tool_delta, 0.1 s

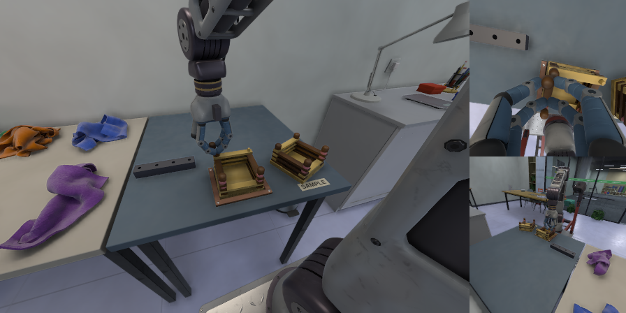R -59 260 365, -1 100 0, 90 1 45, 16, tips 18 -15 147, 18 16 146, -18 6 143, -18 -7 143. Base. Head -20 39. Camera 375, 0 63 78, 100 0 0

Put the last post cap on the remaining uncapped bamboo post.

R486549496499500500485t500510497i500486495m500496499r500503499
